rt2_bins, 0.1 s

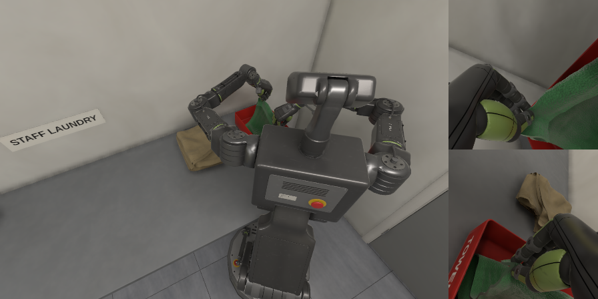R 427 77 180, 13 9 -99, -54 84 1, 0, tips 15 39 125, 22 51 126, 4 51 126, -13 47 122, -27 48 109. L 593 190 210, 14 9 -99, -54 84 -1, 0, tips 18 -46 122, 17 -60 127, 3 -51 124, -13 -48 122, -27 -50 109. Base. Camera -408 115 973, 61 19 -77, 25 -97 -4

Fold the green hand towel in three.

0 127 129 130 128 128 128 255 128 128 128 128 128 128 128 128 128 128 128 128 128 128 128 127 129 129 128 128 129 255 128 128 128 128 128 128 128 128 128 128 128 128 128 128 128 128 128 128
